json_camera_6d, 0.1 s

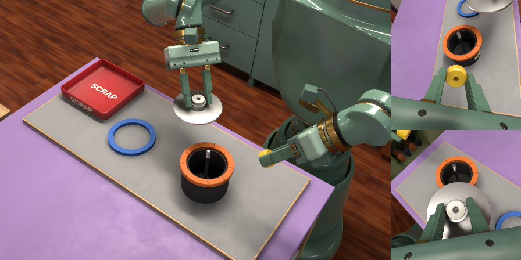R 6 -64 989, 14 98 13, -96 17 -24, 35. L 145 52 876, -71 34 61, 57 -23 79, 32. Base. Camera 847, 6 -68 -73
{"right": {"position": [0.006, -0.064, 0.989], "rotation": [0.258, 0.091, -0.962, -0.956, 0.165, -0.241], "gripper": 0.035}, "left": {"position": [0.145, 0.052, 0.876], "rotation": [-0.411, -0.911, 0.034, 0.568, -0.227, 0.791], "gripper": 0.032}, "base": [0.000, 0.000, 0.000]}

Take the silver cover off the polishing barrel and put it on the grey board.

{"right": {"position": [-0.002, -0.078, 1.024], "rotation": [0.260, 0.094, -0.961, -0.956, 0.168, -0.242], "gripper": 0.000}, "left": {"position": [0.145, 0.052, 0.876], "rotation": [-0.412, -0.910, 0.035, 0.568, -0.227, 0.791], "gripper": 0.022}, "base": [0.000, 0.000, 0.000]}
